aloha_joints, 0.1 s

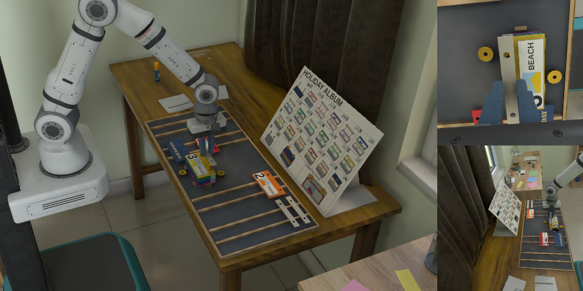R joints 23 20 119 -1 41 -113, 467 -178 101, 0 -1 -100, -100 1 0, 15. Torso joints 396. Camera -32 -1389 1112, 32 73 -60, 92 -40 1
[0.409, 0.351, 2.075, -0.009, 0.714, -1.965, 0.13, 0.396]

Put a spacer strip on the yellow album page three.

[0.401, 0.345, 2.084, -0.004, 0.715, -1.962, 0.00, 0.396]
